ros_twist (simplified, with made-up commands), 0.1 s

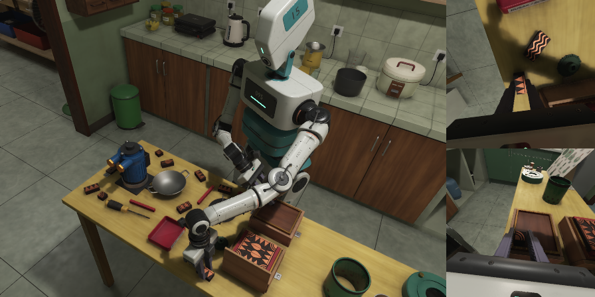R 225 269 88, -36 72 -59, 89 45 0, 35. L 609 371 25, -6 14 -99, -92 -38 0, 29. Base. Camera 912 826 1056, -45 -62 -65, -84 54 7

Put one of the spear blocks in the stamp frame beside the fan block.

right_twist: {linear: {x: 0.003, y: -0.004, z: 0.046}, angular: {x: 0.00, y: 0.00, z: -0.04}}
right_gripper: {position: 0.036}
left_twist: {linear: {x: 0.001, y: -0.002, z: 0.019}, angular: {x: 0.00, y: 0.00, z: 0.00}}
left_gripper: {position: 0.019}
cmd_vel: {linear: {x: 0.000, y: 0.000}, angular: {z: 0.00}}
